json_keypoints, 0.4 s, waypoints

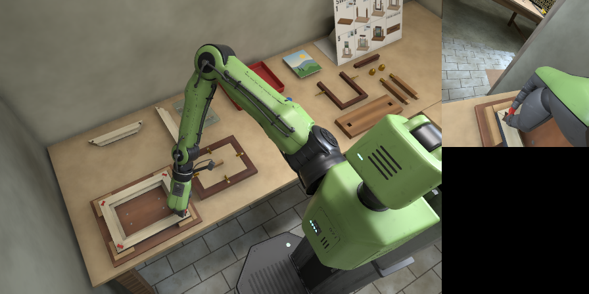R 384 -299 887, 0 0 -100, 63 78 0, 4, tips 15 34 124, 16 61 125, 6 45 64, -10 42 57. Base. Camera 437 134 1922, -21 -50 -84, -92 38 1
{"arm": {"points": [384.0, -298.5, 1007.0, 376.5, -307.9, 887.0, 391.6, -289.1, 887.0], "thumb": [15.2, 34.0, 124.5], "index": [15.6, 61.2, 125.2], "middle": [6.5, 44.8, 63.9], "ring": [-9.9, 42.0, 57.1]}, "base": [0.0, 0.0, 0.000]}

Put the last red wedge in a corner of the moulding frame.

{"arm": {"points": [383.5, -298.8, 989.3, 377.3, -306.7, 869.3, 389.8, -291.1, 869.3], "thumb": [16.1, 41.8, 122.4], "index": [16.5, 55.2, 123.5], "middle": [6.4, 44.8, 63.7], "ring": [-9.8, 41.7, 57.4]}, "base": [0.1, 0.0, 0.000]}
